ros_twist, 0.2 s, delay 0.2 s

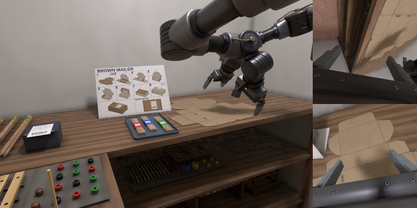R 767 -123 149, 71 -4 -71, -6 -100 -1, 110. L 443 -16 139, 48 -42 -77, 85 1 53, 110. Base. Camera -121 651 362, 88 -40 -26, -43 -90 -4

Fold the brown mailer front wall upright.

right_twist: {linear: {x: 0.000, y: 0.000, z: -0.079}, angular: {x: 0.00, y: 0.00, z: 0.00}}
right_gripper: {position: 0.110}
left_twist: {linear: {x: 0.000, y: -0.001, z: -0.080}, angular: {x: 0.00, y: 0.00, z: 0.00}}
left_gripper: {position: 0.110}
cmd_vel: {linear: {x: 0.000, y: 0.000}, angular: {z: 0.00}}
